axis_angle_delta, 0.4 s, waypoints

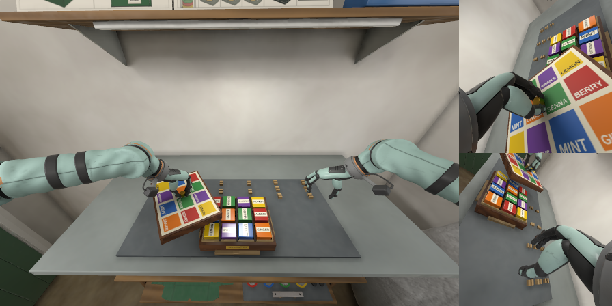R 516 -269 150, 0 0 -100, 50 87 0, 50, tips 13 8 105, 20 70 106, 6 71 105. L 497 184 139, -4 3 -100, -72 69 5, 9, tips 12 -27 104, 21 -48 105, 5 -49 106. Base. Camera 158 5 539, 83 5 -56, 6 -100 -1

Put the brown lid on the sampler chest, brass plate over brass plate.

right position: 0.0 0.0 0.0; gripper: 5.0; thumb: 0.0 0.0 0.0; index: 0.0 0.0 0.0; middle: 0.0 0.0 0.0
left position: -0.3 -10.5 0.1; rotation: 0.09 0.01 1.00 31.9; gripper: 0.0; thumb: 0.2 -1.8 -0.7; index: -0.3 0.9 -0.3; middle: 0.0 1.0 -0.5
base: 0.0 0.0 0.0
